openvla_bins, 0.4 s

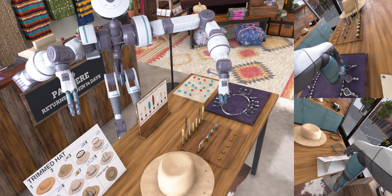R -349 27 1231, 10 82 56, 27 52 -81, 119, tips 21 -14 152, 30 130 154, 6 130 155. L 502 34 1693, 9 82 56, 5 -57 82, 0, tips 24 -43 133, 27 -70 136, 9 -55 84. Base. Camera 1067, -10 -82 -56

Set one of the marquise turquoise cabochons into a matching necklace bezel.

128 128 128 128 128 128 255 128 128 128 128 128 128 128 128 128 128 128 129 128 128 128 0 128 128 128 128 128 128 128 128 128 128 128 128
